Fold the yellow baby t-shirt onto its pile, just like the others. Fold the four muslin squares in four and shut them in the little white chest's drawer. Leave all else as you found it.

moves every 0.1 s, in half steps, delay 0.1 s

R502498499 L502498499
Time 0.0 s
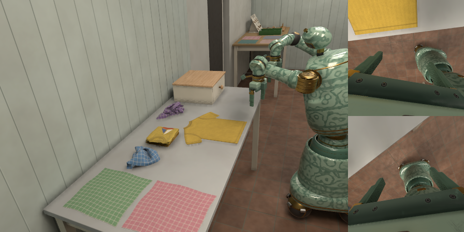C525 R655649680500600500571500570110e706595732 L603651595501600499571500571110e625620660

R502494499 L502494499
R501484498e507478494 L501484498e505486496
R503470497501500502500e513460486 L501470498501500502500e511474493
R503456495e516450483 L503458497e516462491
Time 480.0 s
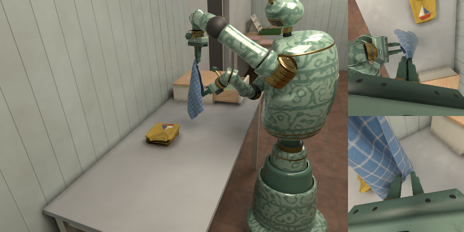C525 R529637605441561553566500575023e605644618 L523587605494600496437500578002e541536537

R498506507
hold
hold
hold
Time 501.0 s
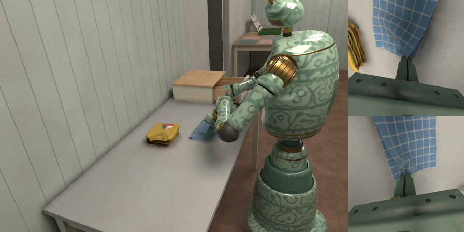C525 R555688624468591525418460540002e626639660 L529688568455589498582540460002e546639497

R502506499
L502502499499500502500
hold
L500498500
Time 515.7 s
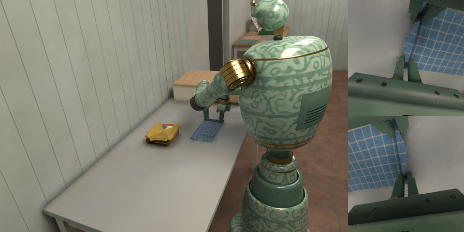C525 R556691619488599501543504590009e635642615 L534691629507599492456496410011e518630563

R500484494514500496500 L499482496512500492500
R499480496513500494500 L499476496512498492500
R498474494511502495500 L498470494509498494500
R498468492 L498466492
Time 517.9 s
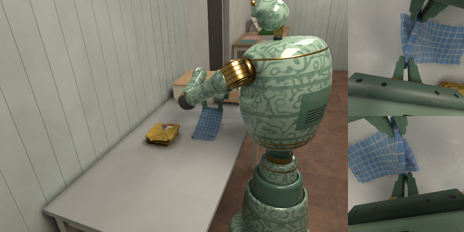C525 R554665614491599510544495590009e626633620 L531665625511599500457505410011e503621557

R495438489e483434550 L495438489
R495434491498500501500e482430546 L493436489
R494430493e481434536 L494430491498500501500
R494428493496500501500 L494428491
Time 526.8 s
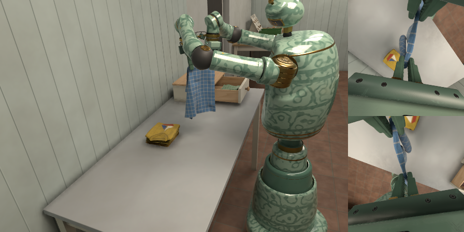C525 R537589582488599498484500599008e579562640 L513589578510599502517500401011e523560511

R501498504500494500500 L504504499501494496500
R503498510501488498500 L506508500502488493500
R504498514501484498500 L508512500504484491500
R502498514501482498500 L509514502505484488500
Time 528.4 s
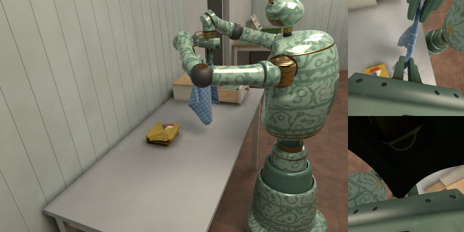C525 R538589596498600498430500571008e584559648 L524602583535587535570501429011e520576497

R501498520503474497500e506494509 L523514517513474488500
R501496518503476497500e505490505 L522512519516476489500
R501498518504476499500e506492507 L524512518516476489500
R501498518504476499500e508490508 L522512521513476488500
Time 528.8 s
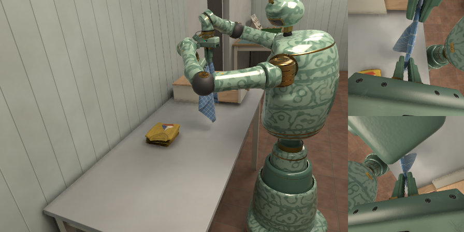C525 R538588600500600500419500559008e585558649 L528605586534580549581501441011e521583492

R501496518503476497500e510482506 L519510526514476490500
R501496520503478497500e510482506 L518510528514478490500
R502496522504486499500 L517510533516486489500
R502498522504492499500 L516510537518492491500
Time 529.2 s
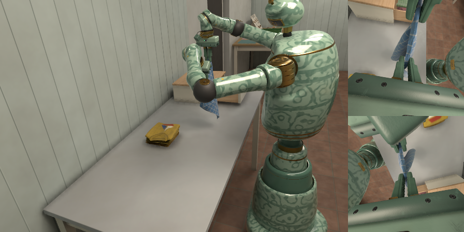C525 R538588604501600503411500546008e587555651 L532607592532572561589500454011e522588490

R499498525504496499500 L513510542520496490500
R499496527504498499500 L512508544520498490500
R500496525504498499500e510482506 L510508545518498491500
R501496520503498497500 L509506541515498494500
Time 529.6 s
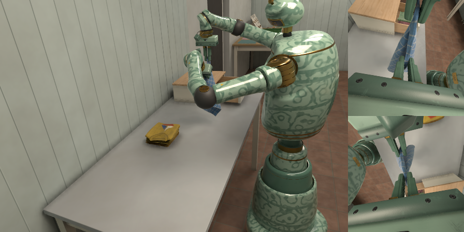C525 R538588609502600505410500544008e588553653 L534609601535561571590500456011e522596493

R501496512 L504504524510498497500
L502502508
hold
hold
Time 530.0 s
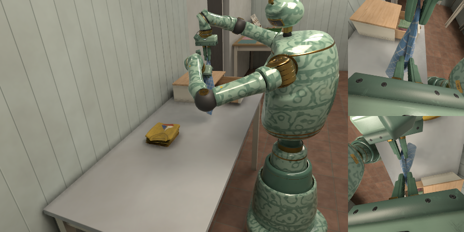C525 R538588611503600506410500544008e589552653 L535610604535557574590500457011e523599495

hold
hold
hold
hold
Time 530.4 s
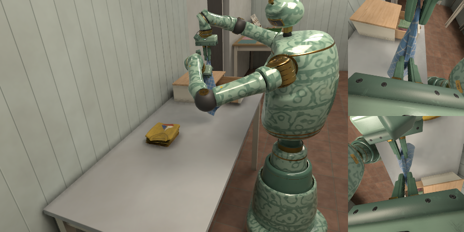C525 R538588611503600506410500544008e589552653 L535610605535557574590500457011e523599495

hold
hold
hold
hold
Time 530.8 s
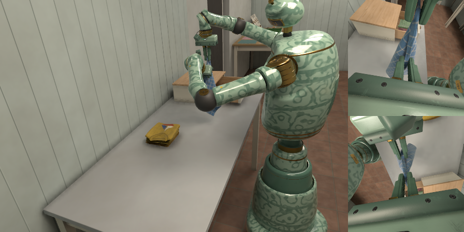C525 R538588611503600506410500544008e589552653 L535610604535557574590500457011e523599495

hold
hold
hold
hold
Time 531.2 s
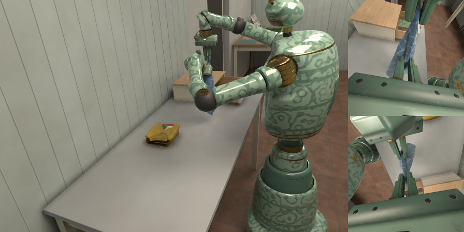C525 R538588611503600506410500544008e589552653 L535610604535557574590500457011e523599495

hold
hold
hold
hold
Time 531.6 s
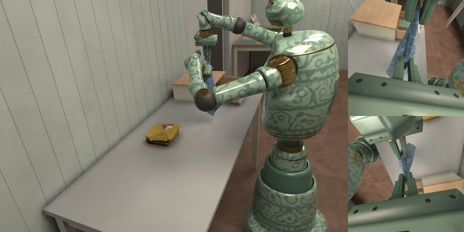C525 R538588611503600506410500544008e589552653 L535610604535557574590500457011e523599495

hold
hold
hold
hold
hold
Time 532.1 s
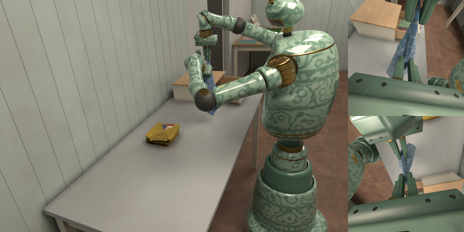C525 R538588611503600506410500544008e589552653 L535610604535557574590500457011e523599495

hold
hold
hold
hold
hold
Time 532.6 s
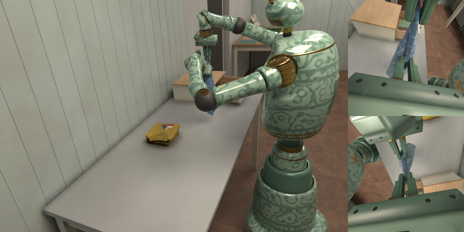C525 R538588611503600506410500544008e589552653 L535610604535557574590500457011e523599495

hold
hold
hold
hold
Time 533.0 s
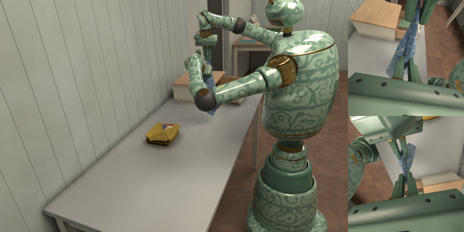C525 R538588611503600506410500544008e589552653 L535610604535557574590500457011e523599495

hold
hold
hold
hold
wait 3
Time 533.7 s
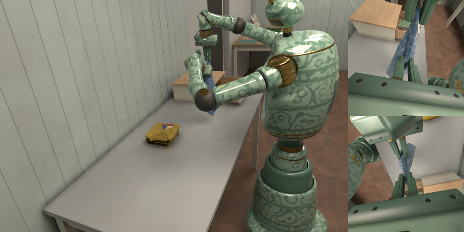C525 R538588611503600506410500544008e589552653 L535610604535557574590500457011e523599495

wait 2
L499500498498500501516
L499498498
L502498499
hold
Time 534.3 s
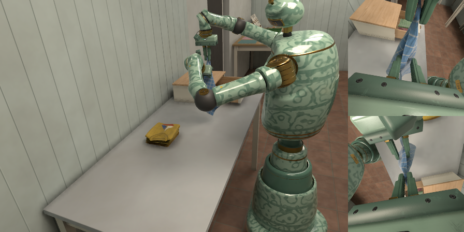C525 R538587611503600506410500544008e589552653 L534610604535558574590500457027e522598495

hold
hold
hold
hold
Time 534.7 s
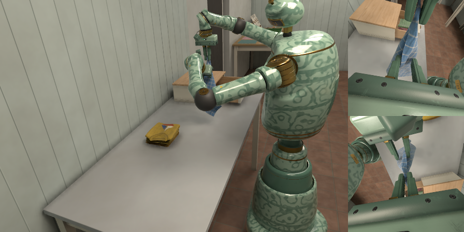C525 R538587611503600506410500544008e589552653 L535609604535558574590500457027e522598495

hold
hold
hold
hold
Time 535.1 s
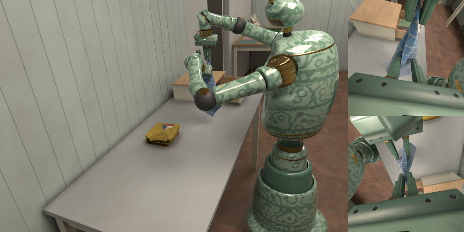C525 R538587611503600506410500544008e589552653 L535609604535558574590500457027e522598495

hold
hold
L494486487
L489474474
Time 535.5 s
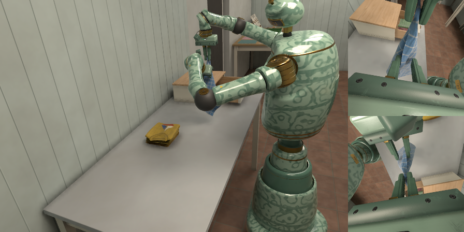C525 R538587611503600506410500544008e589552653 L535609604535558574590500457027e522598494

L483480461502500499500
L479498454502502499497
L476520451502502499497
L477536452
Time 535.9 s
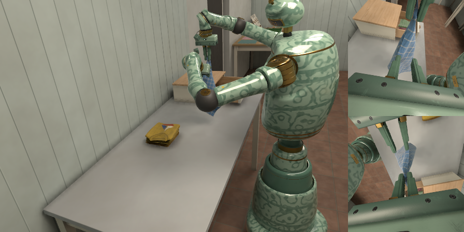C525 R538587611503600506410500544008e589552653 L530607596536557574590500456024e524598486

L483552459501500498500
L485560467
L489566476502500499500
L491568482
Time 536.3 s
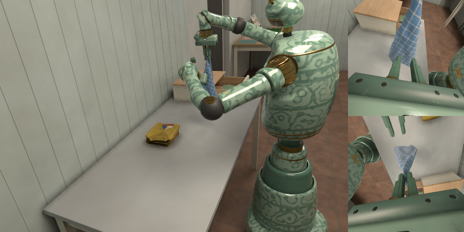C525 R538587611503600506410500544008e589552653 L526618588536555575590500456024e528604479

L494564487
L498560492502500499500
L499554496
L499544498
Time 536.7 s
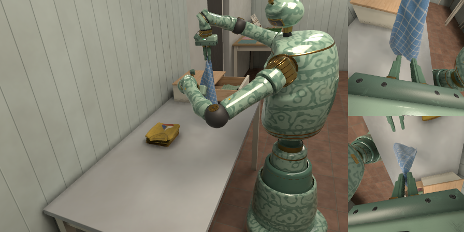C525 R538587611503600506410500544008e589552653 L525633585537554576590500456024e532611477

L500526500
hold
hold
hold
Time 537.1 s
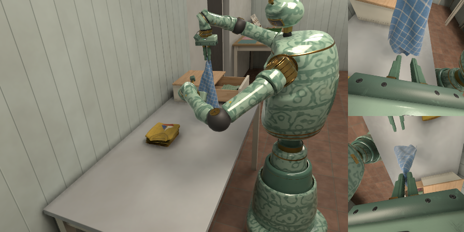C525 R538587611503600506410500544008e589552653 L525637585537554576590500456024e532612477

hold
hold
hold
hold
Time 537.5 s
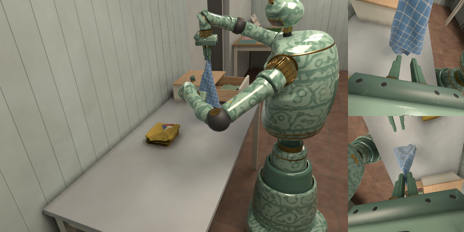C525 R538587611503600506410500544008e589552653 L525637585537554576590500456024e532612477

hold
hold
hold
hold
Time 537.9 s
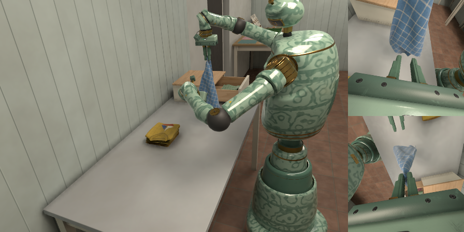C525 R538587611503600506410500544008e589552653 L525637585536554576590500456024e532612477

hold
hold
hold
hold
hold
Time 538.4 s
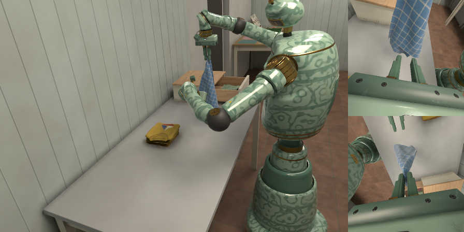C525 R538587611503600506410500544008e589552653 L525637585536554576590500456024e532612477

hold
hold
hold
hold
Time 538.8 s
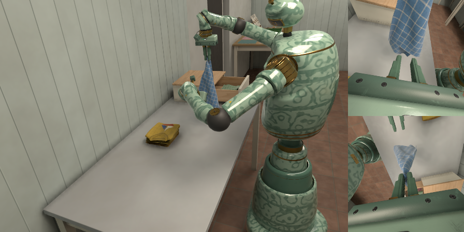C525 R538587611503600506410500544008e589552653 L525637585536554576590500456024e532612477

hold
hold
hold
hold
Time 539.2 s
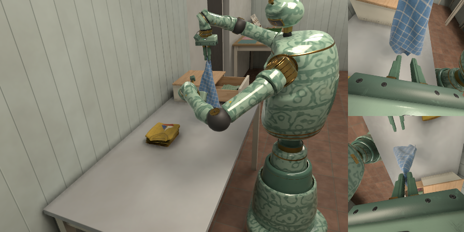C525 R538587611503600506410500544008e589552653 L525637585536554576590500456024e532612477

R506500500501494502500 L502500501500502500500
R511500501501488502500 L505500505
R513498501500486500500 L506500509500504500500
R513498501500484500500e508490506 L509500510500504500500
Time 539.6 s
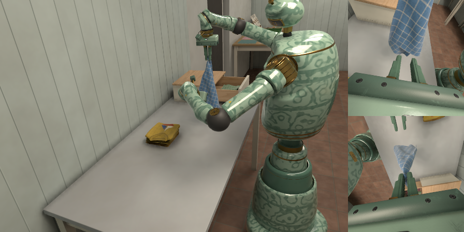C525 R539587611502600506407500538008e590553654 L526637586538554575589500455024e532613478

R515500500502482499500e510486506 L509500510500504500500
R516498500500480500500 L509500510500504500500
R517498502500480500500 L509500510502504499500
R517498502500480500500 L509500510501506498500
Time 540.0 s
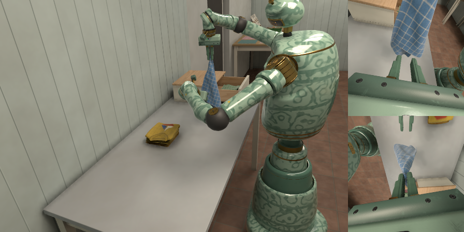C525 R542587611501600507403500524002e591552656 L527637588540554574588500452024e531613481

R519500501500478500500 L509502512499506498500
R519500501500476500500 L509500512500506500500
R519500501500478500500e511494511 L509502512
R516498500500478500500e510490508 L511500511500504500500
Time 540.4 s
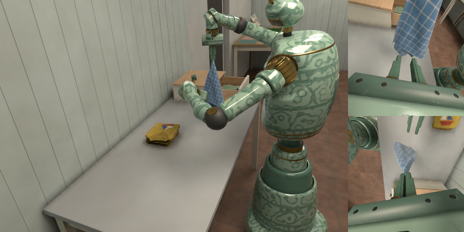C525 R546588611500600507400499506002e593552659 L529637591544553572586500449024e531614484

R516498500500480500500 L511500509500506500500
R516500500500480500500 L509500510
R515500502500482500500 L507500511502504499500
R515498500500482500500 L506500509502504499500
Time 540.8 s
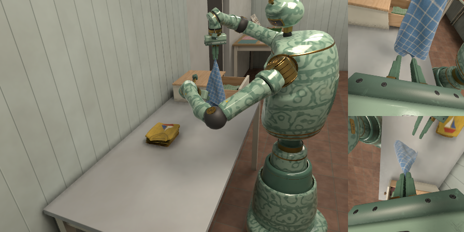C525 R549588612499600507400499492002e595552661 L531638593547553571584500445024e530615486

R512498499500484500500e508494506 L506500507500504500500
R510500499501488498500e509488504 L506500507
R508500500502492499500
R504498499500496500500
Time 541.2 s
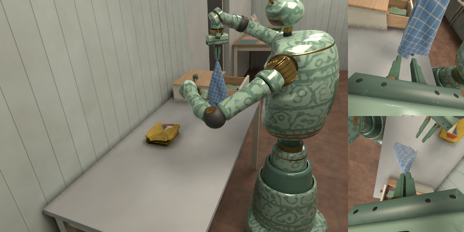C525 R551588611498600508401500484002e596551662 L532638594547553570583500444024e530615488

hold
hold
R502500499
hold
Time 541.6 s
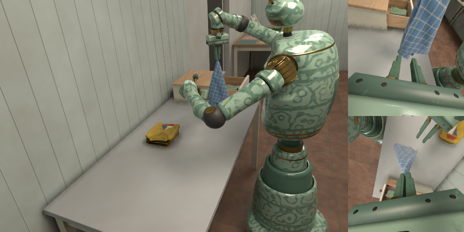C525 R551588611499600507401500483002e596551662 L532638594547553570583500444024e530615488

hold
hold
hold
hold
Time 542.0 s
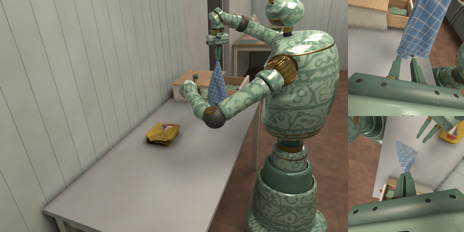C525 R551588611499600507401500484002e596551662 L532638594547553570583500444024e530615488

hold
hold
hold
hold
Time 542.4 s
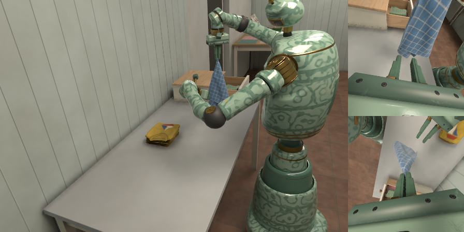C525 R551588611499600507401500484002e596551662 L532638594547553570583500444024e530615488

hold
hold
hold
hold
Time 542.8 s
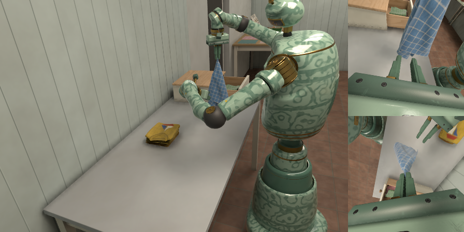C525 R551588611499600507401500484002e596551662 L532638594547553570583500444024e530615488

hold
hold
hold
hold
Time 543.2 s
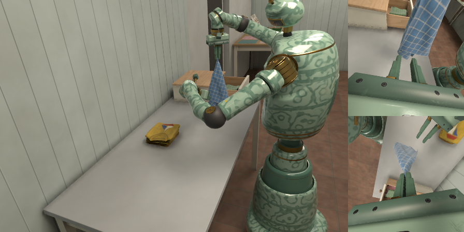C525 R551588611499600507401500484002e596551662 L532638594547553570583500444024e530615488

hold
hold
hold
hold
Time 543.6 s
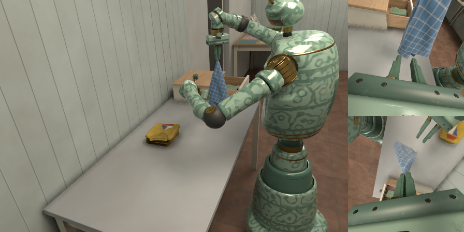C525 R551588611499600507401500484002e596551662 L532638594547553570583500444024e530615488

hold
hold
hold
hold
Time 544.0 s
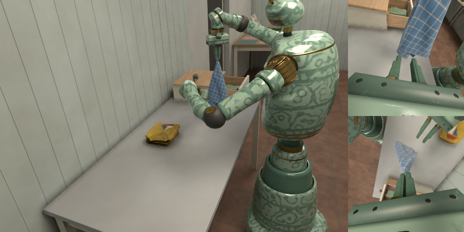C525 R551588611499600507401500484002e596551662 L532638594547553570583500444024e530615488

hold
hold
hold
hold
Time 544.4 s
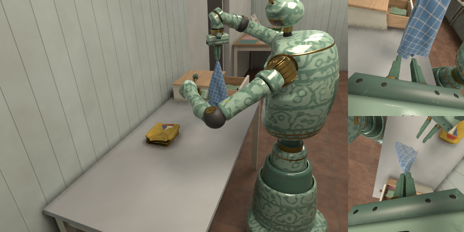C525 R551588611499600507401500484002e596551662 L532638594547553570583500444024e530615488

hold
hold
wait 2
L501500504500508500500
L499500511500516500500
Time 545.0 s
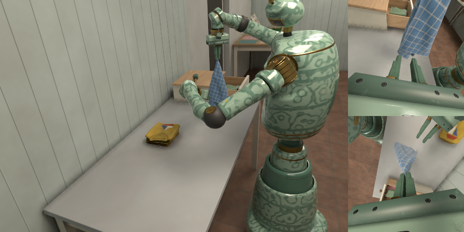C525 R551588611499600507401500484002e596551662 L532638595549553569582500443024e530615489

L498500515501522502500
L498500517499524502497
L496500518499526502500
L496500518499528502500
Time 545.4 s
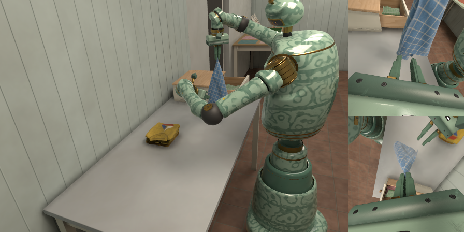C525 R551588611499600507401500484002e596551662 L531638598560554560571500429021e527614499

L495500520499530502500
L495500520499530502500
L495502520499530502500
L495500518499528502500
